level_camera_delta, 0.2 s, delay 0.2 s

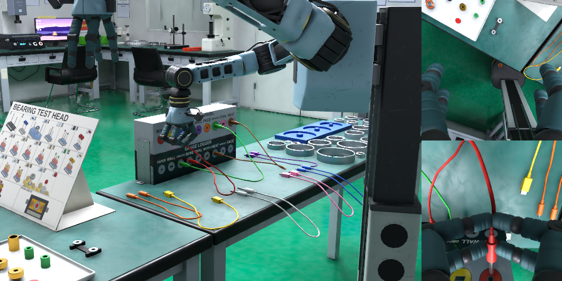R -94 411 1574, -1 100 1, -63 0 -78, 0, tips 19 -5 108, 19 7 108, -19 11 107, -19 -11 107. L -237 95 1094, 0 100 0, 20 0 98, 112, tips 19 66 131, 19 -66 131, -19 -66 131, -19 66 131. Base. Camera 538, 0 24 97, 100 0 0

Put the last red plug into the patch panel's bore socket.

R497499504502502502500t500510491i500484484m500484487r500516487 L500500500 B500500500
